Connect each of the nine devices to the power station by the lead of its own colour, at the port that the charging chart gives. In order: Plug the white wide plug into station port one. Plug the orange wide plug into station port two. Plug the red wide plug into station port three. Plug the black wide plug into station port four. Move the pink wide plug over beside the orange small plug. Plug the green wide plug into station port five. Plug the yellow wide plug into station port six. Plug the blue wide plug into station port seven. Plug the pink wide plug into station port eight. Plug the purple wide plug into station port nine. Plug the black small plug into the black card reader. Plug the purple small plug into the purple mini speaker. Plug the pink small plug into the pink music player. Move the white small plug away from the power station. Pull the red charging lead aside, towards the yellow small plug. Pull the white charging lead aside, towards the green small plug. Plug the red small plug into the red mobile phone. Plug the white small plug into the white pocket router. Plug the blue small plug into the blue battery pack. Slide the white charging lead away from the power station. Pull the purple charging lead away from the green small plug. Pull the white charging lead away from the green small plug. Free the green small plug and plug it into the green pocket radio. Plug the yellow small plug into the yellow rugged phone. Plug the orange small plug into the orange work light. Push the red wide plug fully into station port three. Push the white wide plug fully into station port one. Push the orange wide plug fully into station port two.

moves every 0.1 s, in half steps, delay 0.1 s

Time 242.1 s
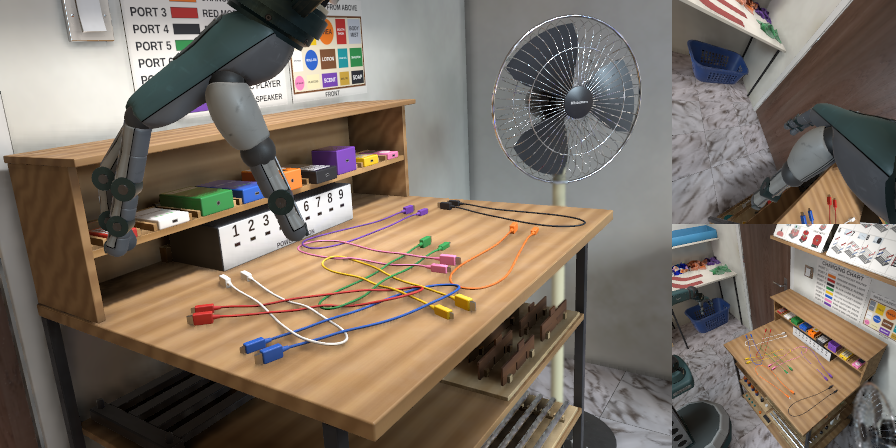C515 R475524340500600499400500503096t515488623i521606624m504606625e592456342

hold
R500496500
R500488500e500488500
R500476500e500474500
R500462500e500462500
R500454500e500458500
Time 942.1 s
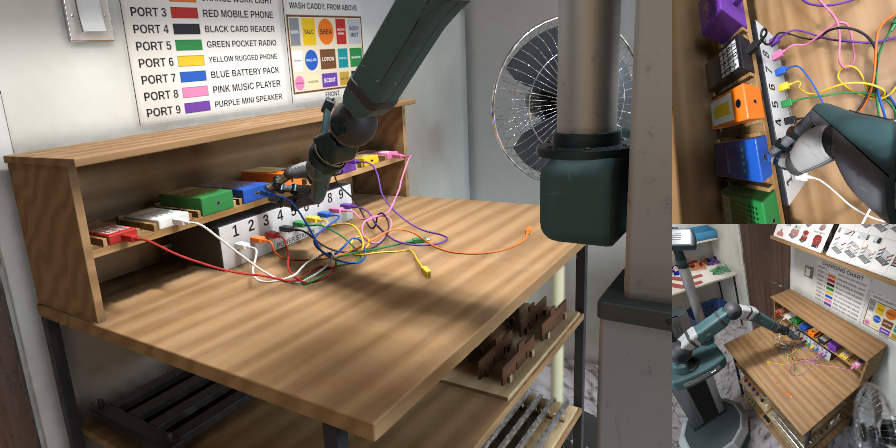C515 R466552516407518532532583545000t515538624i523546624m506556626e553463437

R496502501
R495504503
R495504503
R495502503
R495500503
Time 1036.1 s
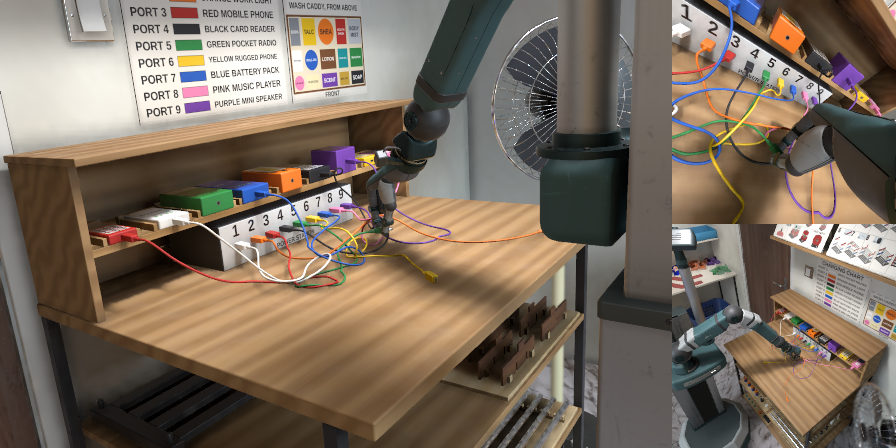C515 R514574517492600496455500589000t516537624i516558625m507545563e568457446

R479504491
R485504494500498500500
R493502496500498500500
hold
hold
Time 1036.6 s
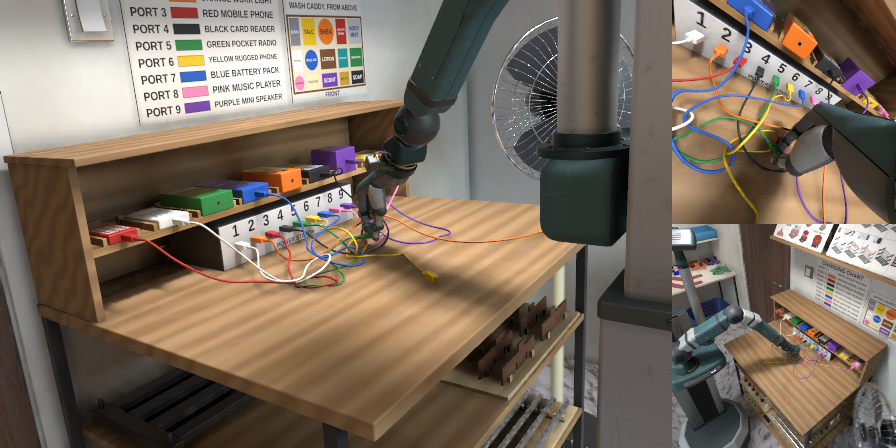C515 R510576515492600496452500588000t516537624i516558625m507545563e565459445

hold
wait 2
R497502497
R492504492500498500500
R487508487
R483510484500496500500
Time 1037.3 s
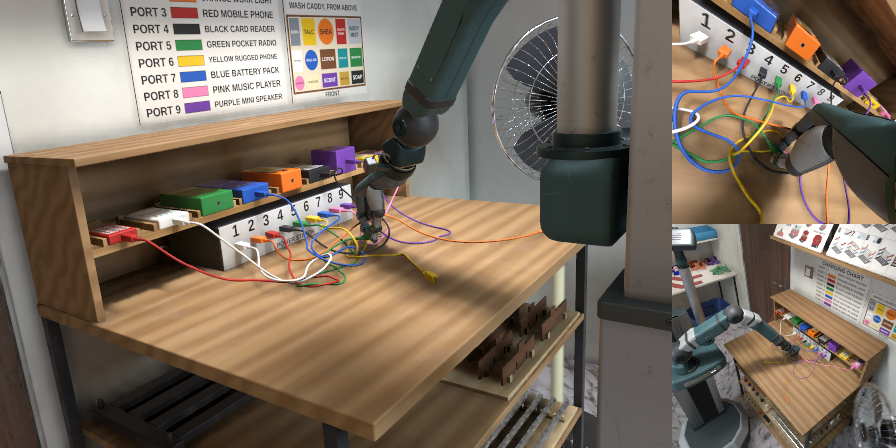C515 R508577514492600496451500587000t516537624i516558625m507545563e564459445

R481510483500496500500
R481508485500496500500
R481508485500496500500
R479506485500496500500
R478504487500496500500t501512496i502488496
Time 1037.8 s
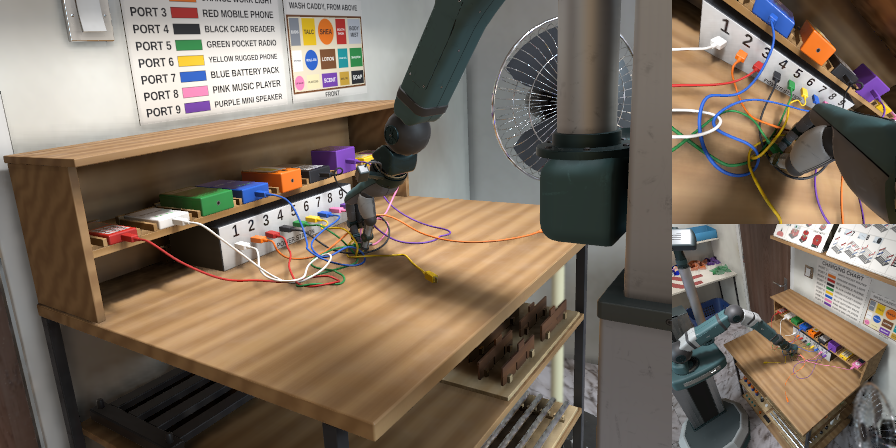C515 R503579510493600495448500585000t516537624i516558625m507545563e562461443

R478504489500496500500
R480504489500496500500
R480502489500496500500
R480502489502496500500
R482502490502496500500
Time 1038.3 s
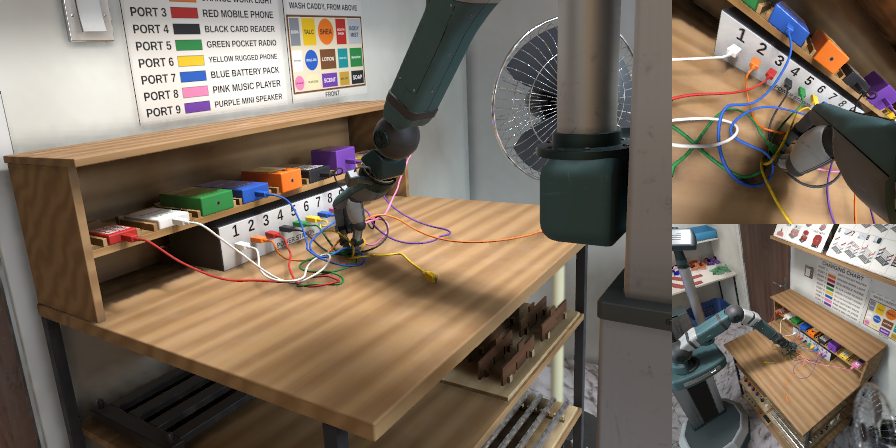C515 R498580507493600495445500583000t514537624i516557625m507545563e559462442

R485500492
R489500493500498500500
hold
R497500497
hold
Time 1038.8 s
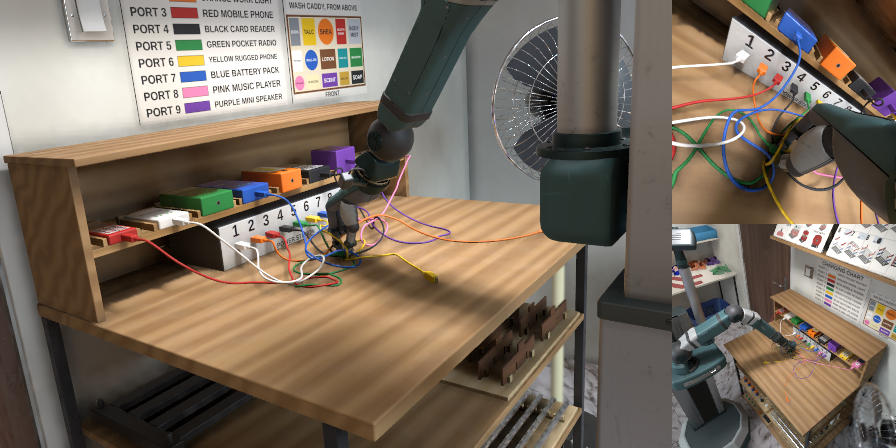C515 R496580506493600495443500582000t513537624i516557625m507545563e558463442

hold
hold
Rt503511496i502489496
Rt503504498i501495498m500500502
Rt502495500i500505500m499499507
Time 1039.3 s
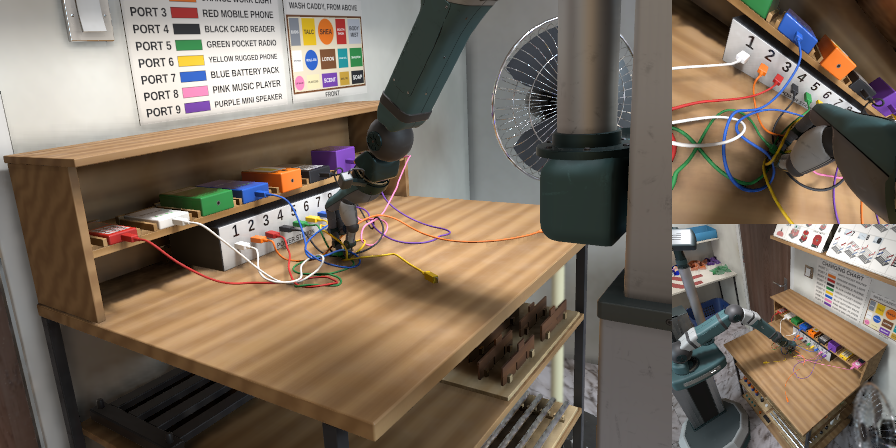C515 R496580506493600495443500582000t513537624i516557625m507545563e558463442

Rt502490501i499510501m499497508
Rt502489501i499510501m499499508
Rt502489501i499509500m500500505
Rt501491501i499506500m500500502
Rt501492501m500500502
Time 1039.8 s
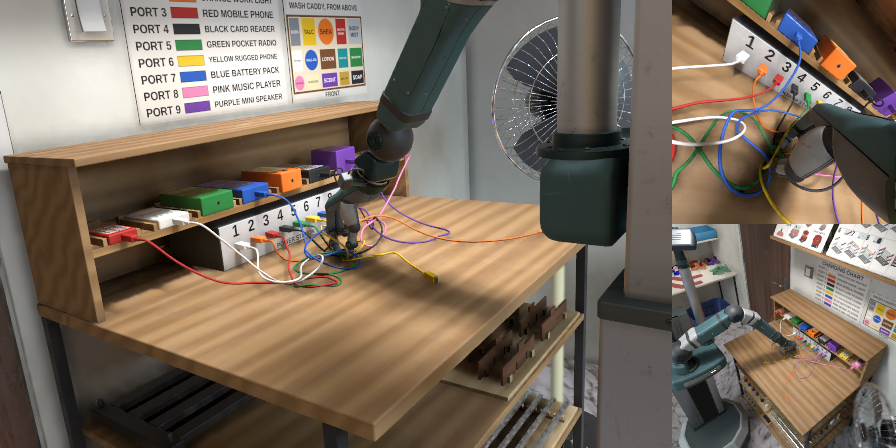C515 R495580506493600495443500582013t515528624i515568625m506543573e558463442

R502500500
R507498506500502500500
R510496509t500499500i500500499
R509496506500502500500t500507499i501494499m500501498
R503498503t500513498i501490498m500500497
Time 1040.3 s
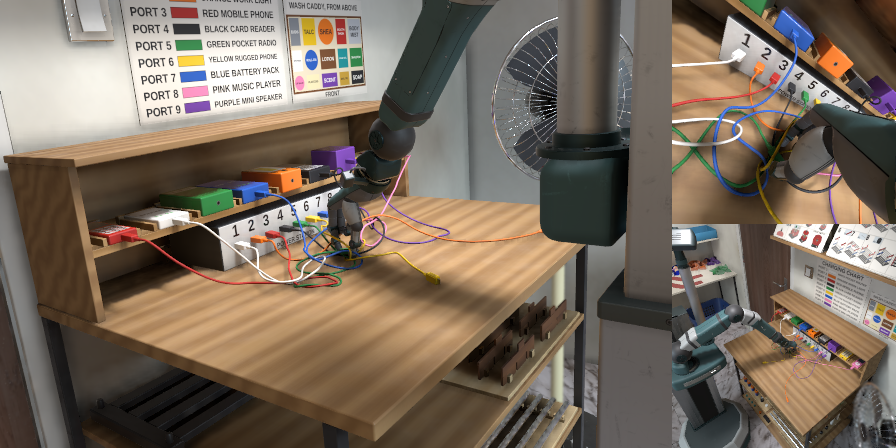C515 R497580507493600495444500583015t515526624i515568625m506543574e559463442

Rt501514497i502488498m500500497
Rt499496501i499502501m500500499
Rm500500502
Rt499489502i498508502
Rt500495501i499504501m500500502
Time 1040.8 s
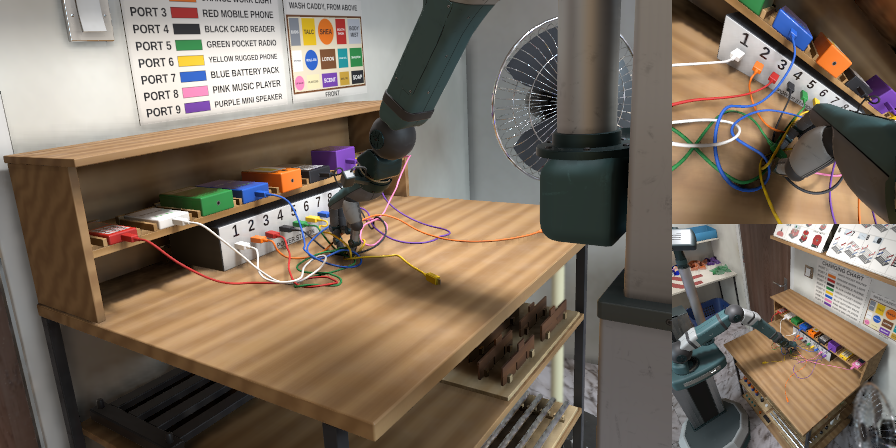C515 R497579507493600495444500583010t515529624i515565625m506543573e559463442

hold
hold
hold
R502494500t501498500
R504488501
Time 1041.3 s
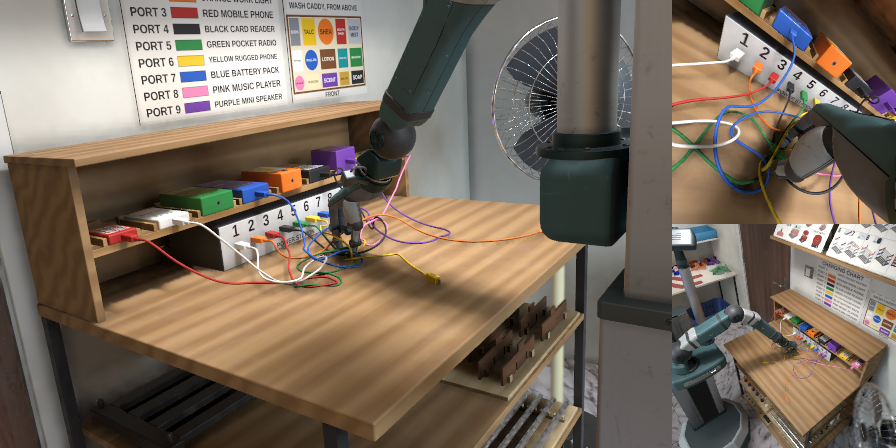C515 R497579507493600495444500583014t515526625i515568626m506543574e559462442

R508480502500502500500i501500499
R512476503
R516472502500502500500
R516470502500502500500t500501500
R514474501i499500501
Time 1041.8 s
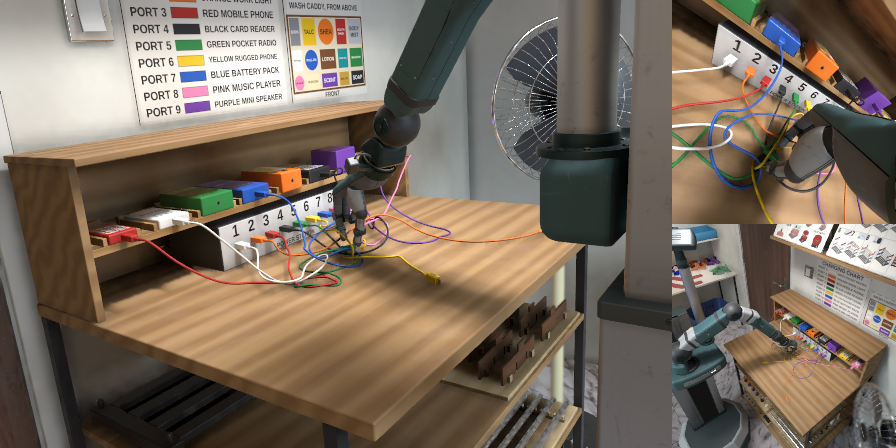C515 R500573508492600496446499584015t515525625i516567625m506543574e561457441

R512480501498502500500
R508490500
hold
hold
hold
R501496494503494497500
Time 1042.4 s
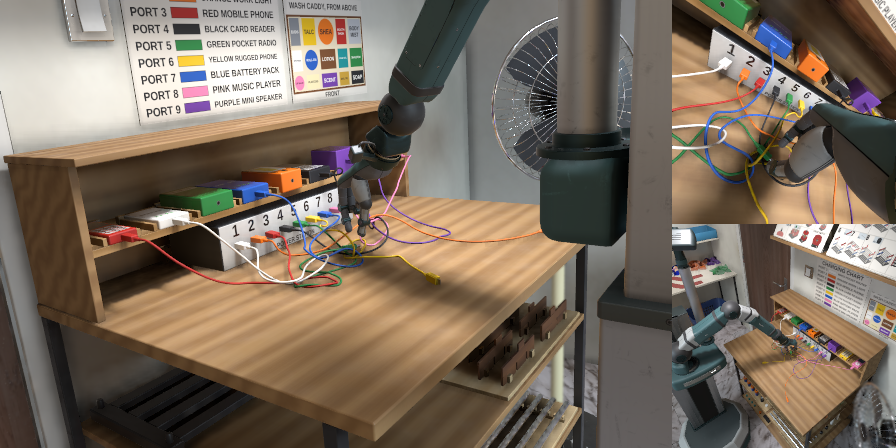C515 R502570508493600495447500585015t516526625i515568626m506543574e563455440

R503494488507488496500
R507492479511480490500
R508490473511474486500
R509488471513472487500
R509490471513472487500
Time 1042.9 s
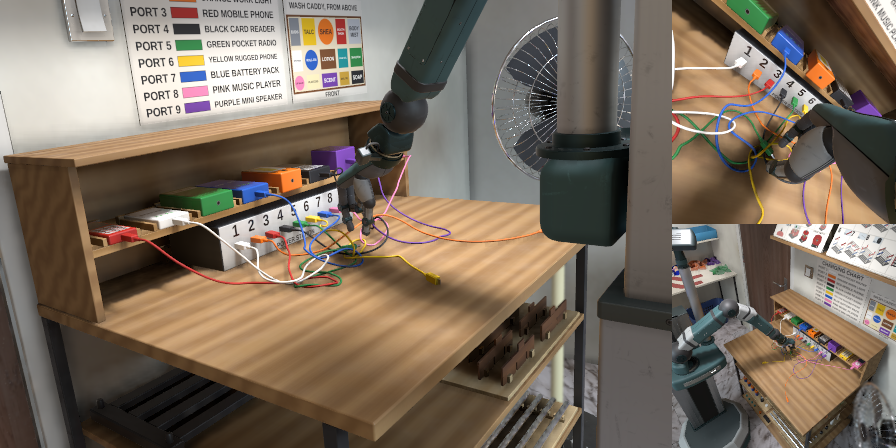C515 R503568504501600502434499575015t516526625i515568626m506543574e563450437

R509490471514472485500
R507490469514472485500
R501492459511474488500
R496498446508478492500
R488502429503484497500
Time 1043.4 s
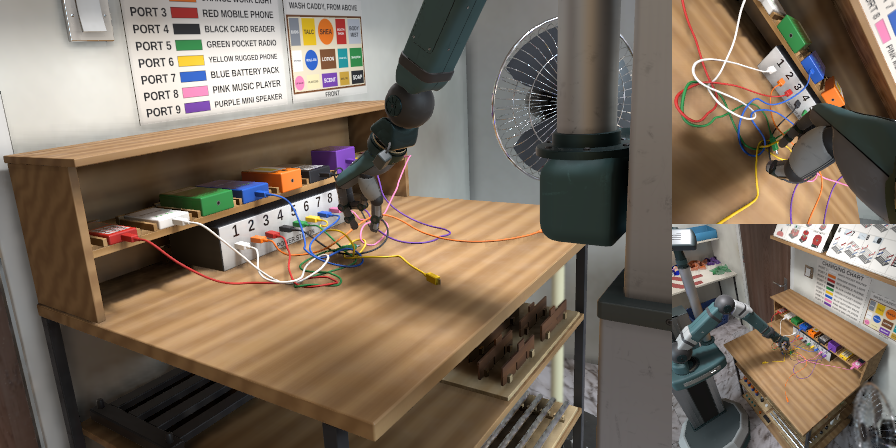C515 R505566495510598515417499556015t516526625i515568626m506543574e563445432

R482506418498488500500
R482506426496492501500
R486506445498494501500
R491504469
hold
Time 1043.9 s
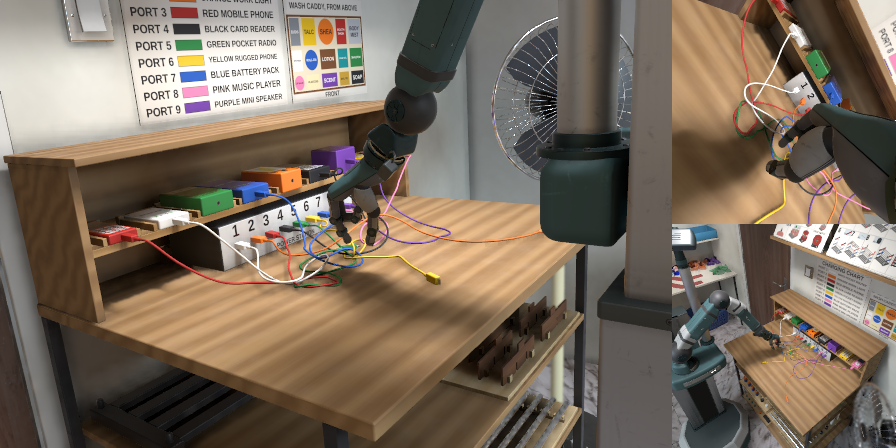C515 R502567479508598516413500549015t516526625i515568626m506543574e561442427

R499500498498500500500
hold
hold
hold
Rt499496501i500505501m500500504
Rt499485502i500517502m499505523
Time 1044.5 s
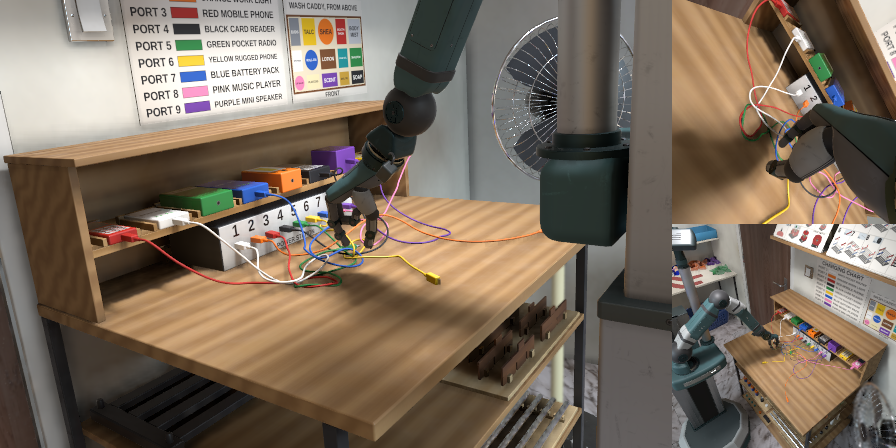C515 R502568478508598515413500548015t515525625i515569626m506543575e561442426

Rt500475501i505524501m498528544
Rt500468498i507526499m498551545
Rt501475497i507520498m500558528
Rt500485497i505513498m502540509
Ri503508498m502519500
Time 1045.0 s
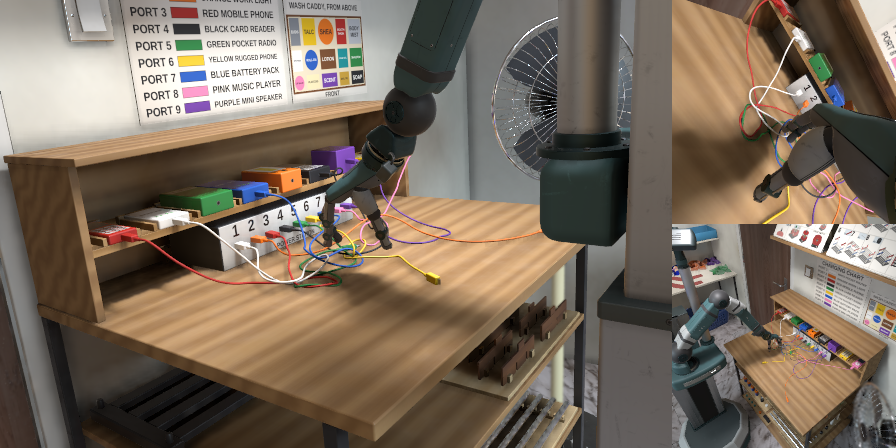C515 R501568478508598515413500548096t515490624i522602626m505601626e561442426

hold
hold
R492508498503498503500t500507501i500490501m500492500
R484516496505494503500t500511501i500488501m500488500
R481520494507492504500t500515501i500488500m500488500
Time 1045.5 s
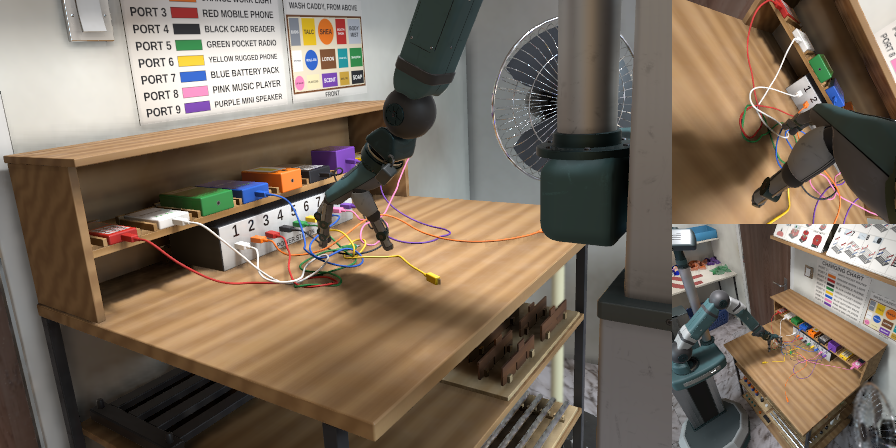C515 R500569478507598517412498547088t515494624i524596626m506600625e560444427

R481520494507494504500t500512500i500490499m500488500
R488512497505496503500t500511500i500490500m500488500
Rt500512500i500488500m500488500
Rt500513500i500487500m501488500
Rt500511500i500488500m501488500
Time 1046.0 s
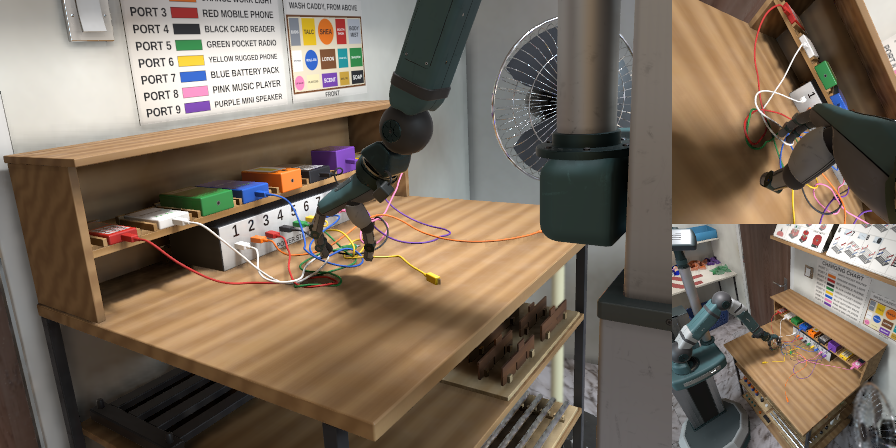C515 R497572477504598521410495544052t515513625i524579625m506581625e557446427

Rt500509500i500488500m500488500
Rt500509500i500488500m500488500
Rt500509500i500489500m500488500
Rt500510500i500494500m500495500
Rt500504500i500497500m500495500
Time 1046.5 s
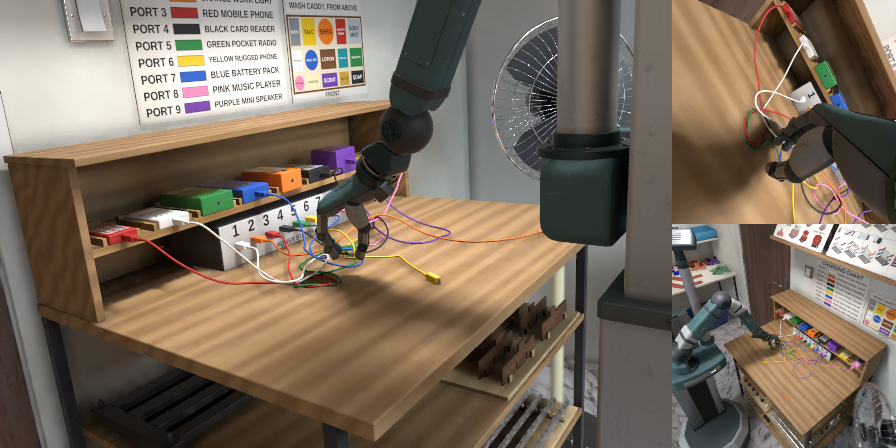C515 R497572477504598521410495544021t515527625i524563626m507564625e557446427

Rt500505500i500499500
Rt500502499i500498499m500498499
R499502498505494497500t500503500i500499500m500499500
R499502498511486496500
R497504495520476492500
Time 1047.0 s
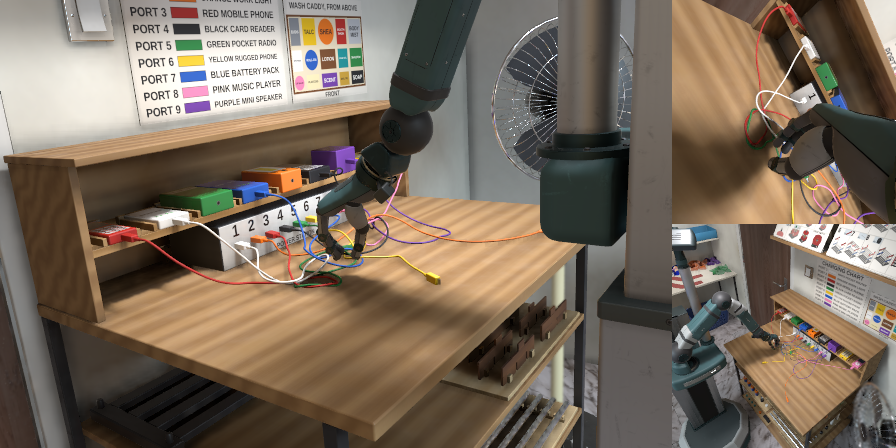C515 R497572477505597525408494539015t515532625i524561625m507562625e557446427

R495506495529468492500
R494508492533464489500
R494508492533464489500
R496510493533468489500
R497512495531470491500
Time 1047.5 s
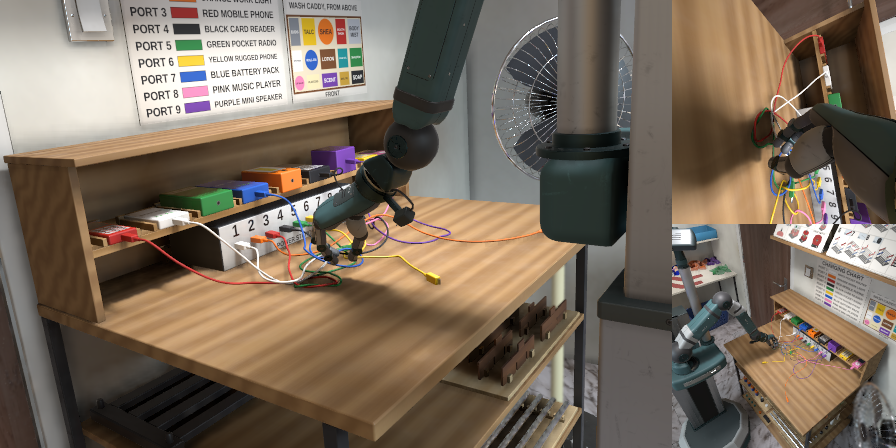C515 R496574477501586552400496509014t515532625i524561626m507562625e554449426

R497512497524478493500
R497516497514488495500
R499520498505494497500
R498520500
R500518500
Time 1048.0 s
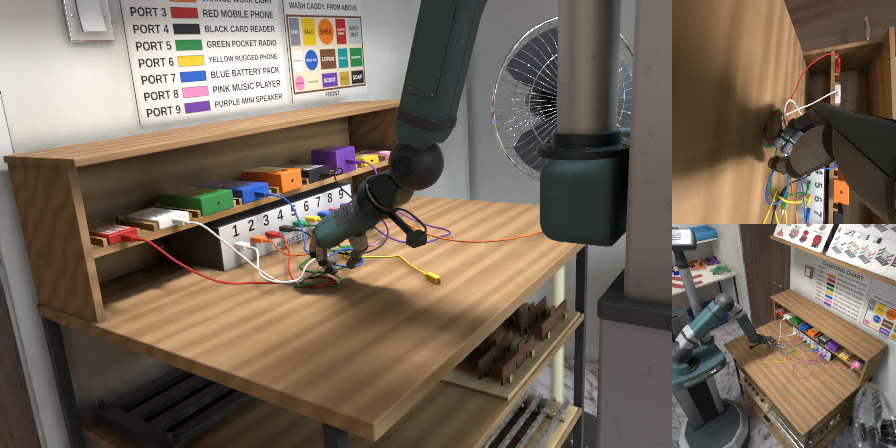C515 R495578477499579561400500497014t515532625i524561626m507562625e552453427

R500512500
R500508500
hold
Ri500501500
R502502500500500500500
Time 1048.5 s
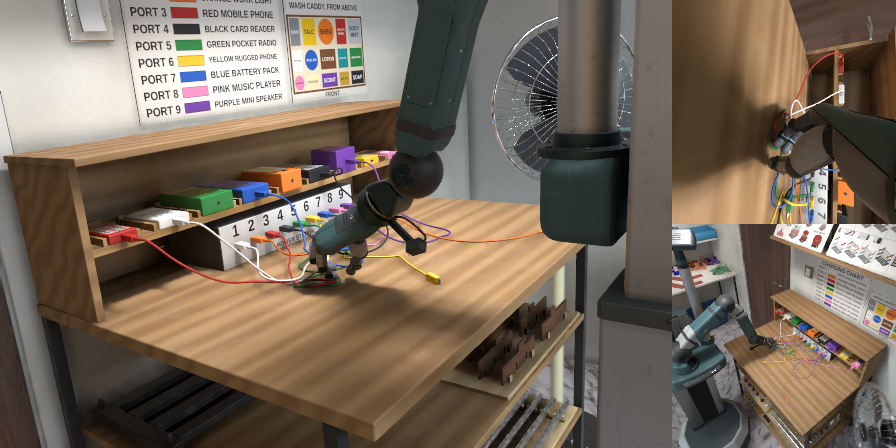C515 R494580477498579561400500497014t515532625i524560625m507562625e551454428

hold
hold
hold
R503502503
R509502504500502500500i501502500
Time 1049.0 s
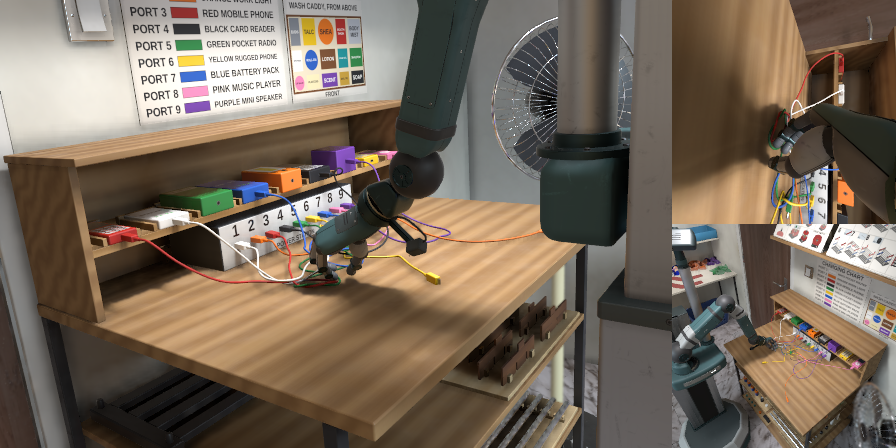C515 R495580477498579562400500497014t515532625i524561625m507562625e551454428

R515502508
R519500508500502500500
R520502503500502500500i500499500
R522502495
R524502487
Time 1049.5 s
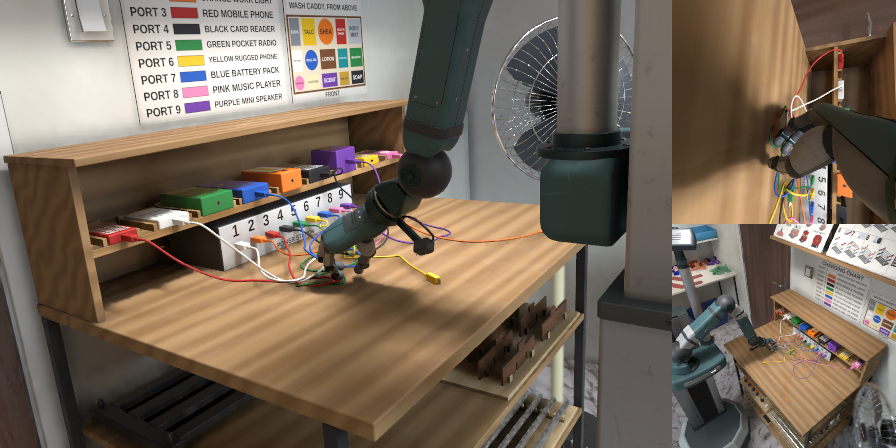C515 R499580477499579562400499499015t515532625i524563625m507562625e552453429

R524502483i500498500
R525500481
R525500481
R520502484i500499500
R515502489
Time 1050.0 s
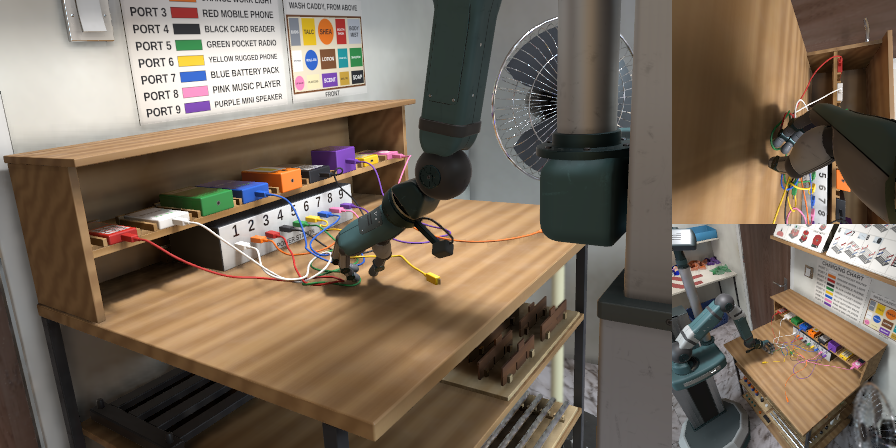C515 R504580473499579562400499499014t515532625i524561625m507562625e553451428

hold
hold
hold
hold
hold
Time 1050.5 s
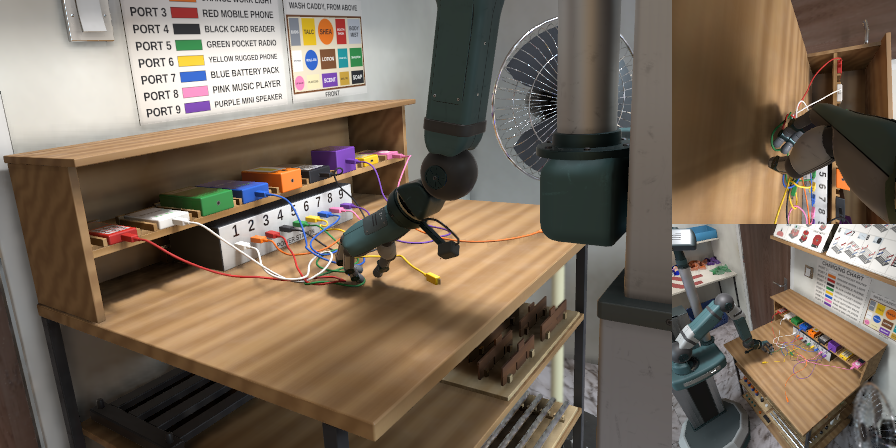C515 R505580472499579562400499499014t515532625i524561626m507562625e553451428

hold
hold
R502502499
R505500489
R509500479500498498500
